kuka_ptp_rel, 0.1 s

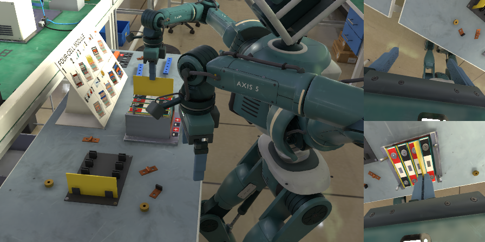R joints 109 82 -99 124 -83 96 59, 344 -345 206, 0 0 -100, -27 -96 0, 2. L joints -14 128 38 122 130 -86 48, 328 256 330, 0 0 -100, 0 -100 0, 110. Torso joints 384. Base. Camera 475 831 824, -17 -81 -57, -98 18 4

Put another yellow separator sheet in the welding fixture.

R: PTP_REL {A1 -0.13, A2 0.02, A3 -0.09, A4 -0.02, A5 -0.14, A6 -0.16, A7 -0.05}
R: GRIP(0.1)
